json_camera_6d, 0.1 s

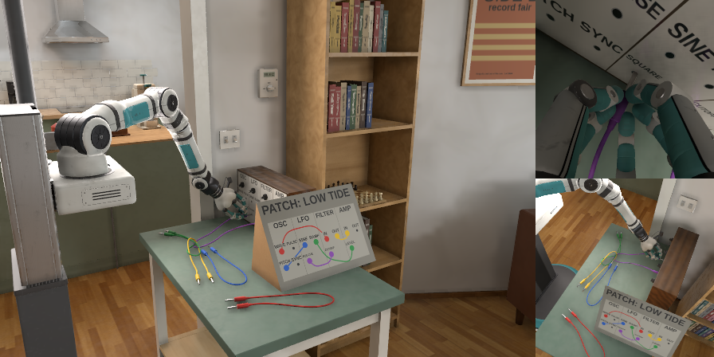R -113 150 1955, 63 59 51, 27 46 -85, 17, tips 0 -16 147, 15 -5 147, 10 13 147, -9 15 147, -16 -7 147. Base. Camera 735, -1 -96 -27
{"arm": {"position": [-0.113, 0.150, 1.955], "rotation": [0.733, -0.668, -0.129, 0.268, 0.457, -0.848], "gripper": 0.017, "thumb": [0.000, -0.016, 0.147], "index": [0.015, -0.005, 0.147], "middle": [0.010, 0.013, 0.147], "ring": [-0.009, 0.015, 0.147], "little": [-0.016, -0.007, 0.147]}, "base": [0.000, 0.000, 0.000]}

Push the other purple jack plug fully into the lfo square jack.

{"arm": {"position": [-0.109, 0.148, 1.958], "rotation": [0.732, -0.669, -0.129, 0.268, 0.457, -0.848], "gripper": 0.013, "thumb": [0.000, -0.016, 0.147], "index": [0.015, -0.005, 0.147], "middle": [0.010, 0.013, 0.146], "ring": [-0.011, -0.004, 0.139], "little": [-0.006, 0.009, 0.139]}, "base": [0.000, 0.000, 0.000]}
